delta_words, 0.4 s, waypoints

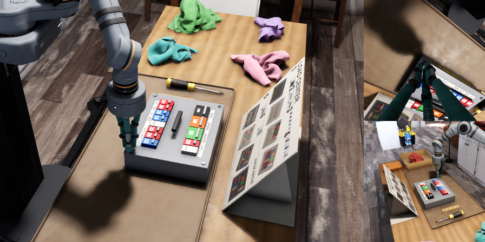R -121 907 957, 0 100 0, -88 0 47, 9. Base. Camera 1837, 2 65 76, 100 -3 0

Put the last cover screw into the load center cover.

R down 7 close 3 B500500500
